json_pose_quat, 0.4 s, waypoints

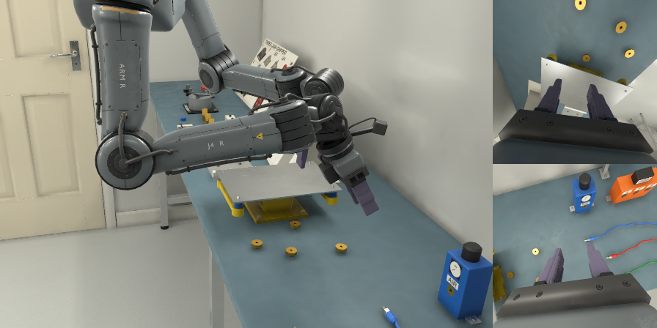R 470 -233 234, 50 1 -87, 16 -98 8, 46. L 400 38 208, -3 29 -96, -92 -38 -9, 50. Base. Camera 221 -1137 708, 1 92 -40, 100 -1 2
{"right": {"position": [0.470, -0.233, 0.234], "rotation": [0.017, 0.962, 0.090, 0.257], "gripper": 0.046}, "left": {"position": [0.400, 0.038, 0.208], "rotation": [0.117, -0.825, 0.544, 0.094], "gripper": 0.050}, "base": [0.000, 0.000, 0.000]}

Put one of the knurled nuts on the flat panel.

{"right": {"position": [0.469, -0.232, 0.184], "rotation": [0.016, 0.962, 0.089, 0.257]}, "left": {"position": [0.383, 0.021, 0.142], "rotation": [0.105, -0.786, 0.593, 0.137]}}
